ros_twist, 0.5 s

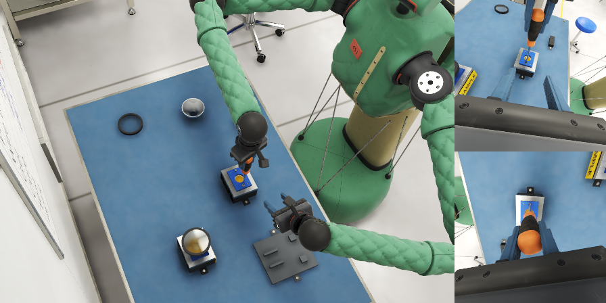R 720 158 229, 0 0 -100, 98 20 0, 29. L 714 321 246, 0 -83 -55, -100 0 0, 50. Base. Camera 1253 829 1766, -28 -41 -87, -87 49 5

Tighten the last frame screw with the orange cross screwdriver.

right_twist: {linear: {x: -0.001, y: -0.005, z: 0.035}, angular: {x: -0.01, y: 0.01, z: 0.53}}
right_gripper: {position: 0.000}
left_twist: {linear: {x: 0.000, y: 0.000, z: 0.000}, angular: {x: 0.00, y: 0.00, z: 0.00}}
left_gripper: {position: 0.050}
cmd_vel: {linear: {x: 0.000, y: 0.000}, angular: {z: 0.000}}
